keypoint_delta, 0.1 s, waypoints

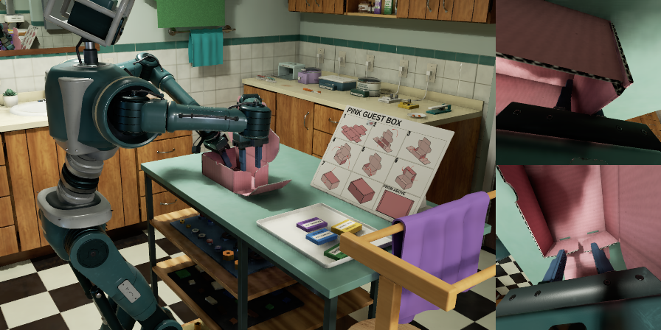R 12 558 1646, 1 100 0, 84 -1 54, 47. L -77 614 1835, 39 89 25, -55 1 83, 22. Base. Camera 641, 0 32 95, 100 0 0

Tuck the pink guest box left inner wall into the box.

R500505500497500499504499504 L498511504512500481487500517 B500500500
